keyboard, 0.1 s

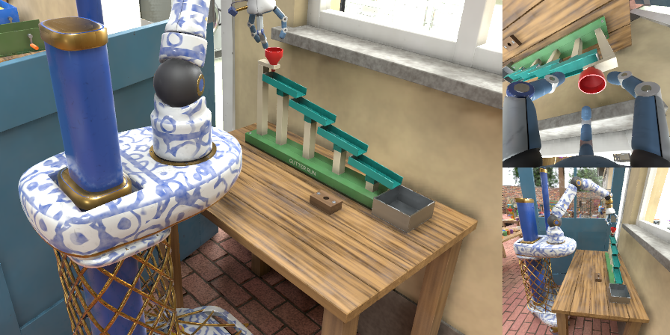R 58 408 1575, 23 97 8, 23 -13 96, 73, tips 0 -44 146, 38 22 147, -39 23 146. Base. Camera 800, 1 48 88, 100 -1 0

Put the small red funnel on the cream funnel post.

> a18 r1 s15
